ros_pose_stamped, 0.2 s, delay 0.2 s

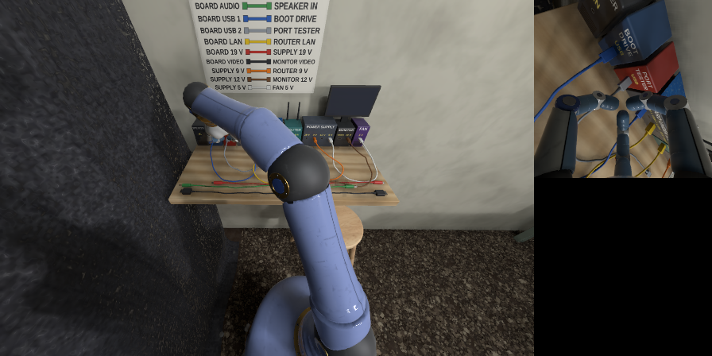R 627 306 78, 62 -4 -79, 39 -85 35, 12, tips 0 -15 132, 12 7 133, -12 7 132. Base. Head 0 44. Camera 22 151 439, 72 0 -69, 0 -100 0
pose: {position: {x: 0.6268, y: 0.3064, z: 0.0784}, orientation: {x: 0.911, y: 0.252, z: 0.308, w: 0.108}}
gripper: {position: 0.0124}
thumb: {thumb_x: 0.0000, thumb_y: -0.0148, thumb_z: 0.1324}
index: {index_x: 0.0116, index_y: 0.0067, index_z: 0.1326}
middle: {middle_x: -0.0125, middle_y: 0.0071, middle_z: 0.1324}
base: {forward: 0.0000, left: 0.0000, turn_left: 0.000}
head: {pan: -0.001, tilt: 0.767}

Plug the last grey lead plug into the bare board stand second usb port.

pose: {position: {x: 0.5998, y: 0.2587, z: 0.0962}, orientation: {x: 0.853, y: 0.440, z: 0.213, w: 0.180}}
gripper: {position: 0.0172}
thumb: {thumb_x: 0.0000, thumb_y: -0.0169, thumb_z: 0.1327}
index: {index_x: 0.0141, index_y: 0.0084, index_z: 0.1324}
middle: {middle_x: -0.0146, middle_y: 0.0087, middle_z: 0.1322}
